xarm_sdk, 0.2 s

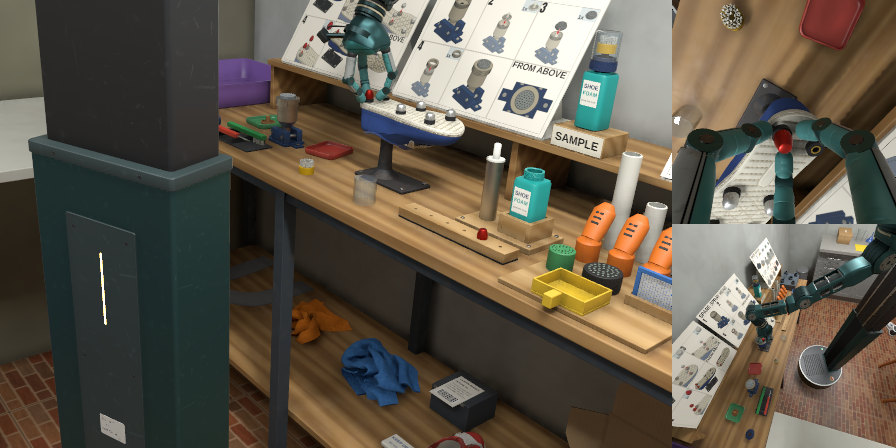R 611 47 178, 18 -6 -98, 93 -32 18, 27, tips 0 -22 152, 19 11 153, -19 11 152. Base. Camera -752 -641 504, 81 44 -38, 50 -86 6
arm.set_servo_cartesian([610.9, 47.0, 178.0, 169.4, -0.3, 70.9])
arm.set_gripper_position(155)
arm.move_thumb(0.0, -21.8, 152.0)
arm.move_index(19.0, 11.0, 152.8)
arm.move_middle(-18.7, 10.8, 152.3)
base.move(0.0, 0.0, 0.0)

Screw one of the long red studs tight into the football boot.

arm.set_servo_cartesian([611.2, 47.9, 179.3, 169.3, 0.0, 100.4])
arm.set_gripper_position(157)
arm.move_thumb(0.0, -21.3, 152.0)
arm.move_index(19.3, 10.8, 152.9)
arm.move_middle(-19.0, 10.7, 152.3)
base.move(-0.1, 0.0, 0.0)
